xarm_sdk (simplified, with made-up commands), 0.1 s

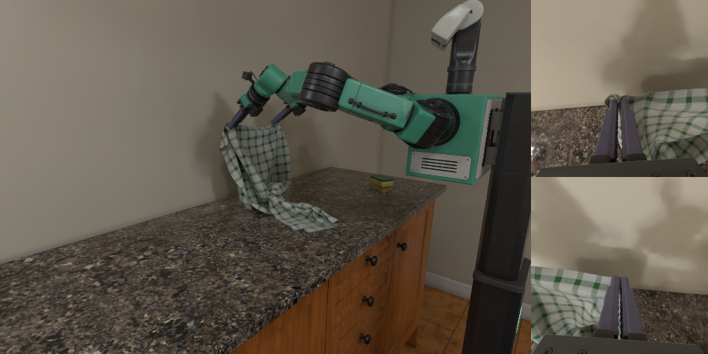R 671 16 307, 82 0 -58, 0 -100 0, 2. L 671 241 306, 77 0 -64, 0 -100 0, 4. Camera -171 1014 405, 65 -72 -24, -75 -67 0
right.set_servo_cartesian([671.5, 15.6, 307.0, -179.9, -54.8, 0.1])
right.set_gripper_position(26)
left.set_servo_cartesian([670.8, 240.6, 305.7, -180.0, -49.9, -0.1])
left.set_gripper_position(45)

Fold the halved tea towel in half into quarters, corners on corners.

right.set_servo_cartesian([671.2, 16.2, 306.7, -180.1, -54.8, 0.3])
left.set_servo_cartesian([671.0, 241.8, 305.6, -180.1, -49.9, 0.0])
left.set_gripper_position(57)
